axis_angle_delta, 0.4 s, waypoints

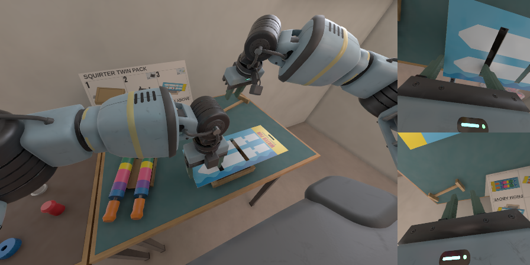R 587 -321 208, 41 -6 -91, 2 100 -6, 30. L 409 -131 80, 0 0 -100, 0 -100 0, 87. Base. Head -22 45. Camera 216 -31 464, 65 -27 -71, -38 -93 0

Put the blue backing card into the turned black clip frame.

left position: 0.1 -0.1 -0.2; rotation: -0.96 -0.12 -0.26 0.2; gripper: 8.4
